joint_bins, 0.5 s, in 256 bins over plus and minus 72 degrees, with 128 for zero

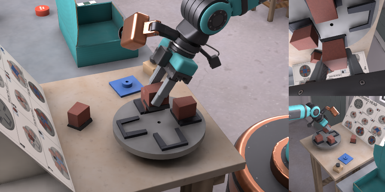R joints 10 -10 116 -5 44 9, 647 -116 131, 48 -14 -86, 28 96 0, 37. Camera 1159 538 725, -48 -65 -58, -81 59 1

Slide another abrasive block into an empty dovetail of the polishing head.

128 130 133 128 121 127 1
